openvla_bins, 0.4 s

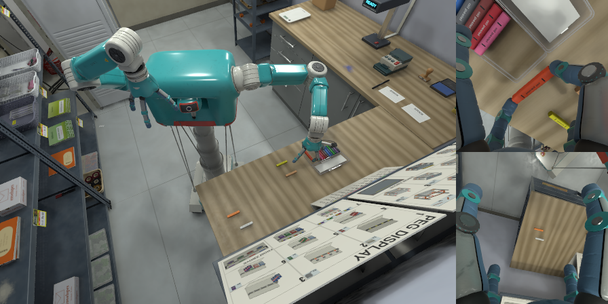R -241 -145 756, 8 55 83, 99 1 -11, 126, tips 0 -73 123, 72 0 123, 0 72 123, -72 0 123. L 395 15 1126, 10 60 79, 40 70 -59, 56, tips 0 34 123, 81 0 119, 0 -35 123, -85 0 117. Base. Camera 1027, -8 -56 -83

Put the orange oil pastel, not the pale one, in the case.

128 128 128 128 128 128 255 128 128 128 128 128 128 128 128 128 128 128 128 164 118 137 126 128 128 84 128 128 128 128 128 128 128 128 128 128 128 128 128 128 128
